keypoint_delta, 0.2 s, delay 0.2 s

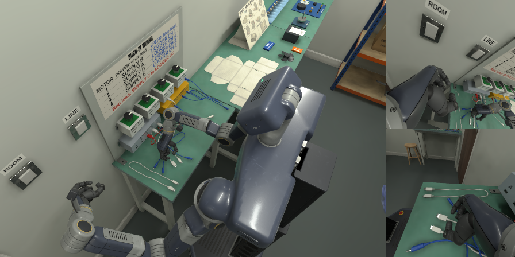R -86 1176 662, 38 87 -30, -76 11 -64, 11, tips 17 28 106, 18 65 108, 6 43 74, -10 40 66, -21 39 60. L -325 845 367, 37 48 79, 93 -26 -28, 11, tips 17 -28 106, 17 -66 108, 7 -43 74, -10 -40 66, -21 -39 60. Base. Camera 1216, 2 81 59, 100 -2 0

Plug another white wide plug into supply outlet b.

R507518491503500503496501497t500500500i500500500m500500499r499500500l500500500 L500500500505499498496501501t500500500i500500500m500500500r500500500l500500500 B500500500
